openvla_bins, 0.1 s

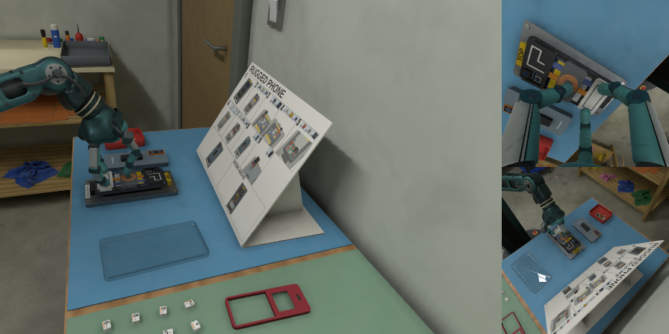R -319 13 819, -3 85 53, -93 17 -33, 46, tips 0 -31 152, 27 16 152, -27 16 152. Base. Camera 498, 9 -86 -49

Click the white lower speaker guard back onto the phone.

128 129 129 128 128 128 79 128 128 128 127 127 128 128 128 128 128 128 128
